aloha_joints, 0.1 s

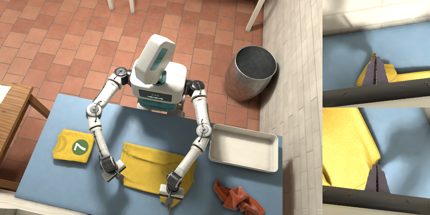R joints 102 17 -106 54 110 -75 -18, 642 -117 29, 15 16 -98, 79 -62 2, 2. L joints 103 18 -107 47 -85 66 30, 734 197 61, 44 0 -90, 0 -100 0, 4. Torso joints 207. Base. Camera 785 152 1536, -40 -7 -91, -19 98 1
[1.792, 0.312, -1.861, 0.820, -1.488, 1.155, 0.524, 0.03, 1.784, 0.298, -1.849, 0.939, 1.913, -1.305, -0.312, 0.02, 0.207, 0.000, 0.000, 0.000]

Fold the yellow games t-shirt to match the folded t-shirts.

[1.847, 0.358, -1.856, 0.915, -1.485, 1.200, 0.565, 0.01, 1.800, 0.325, -1.832, 0.992, 1.896, -1.316, -0.407, 0.00, 0.207, 0.000, 0.000, 0.000]
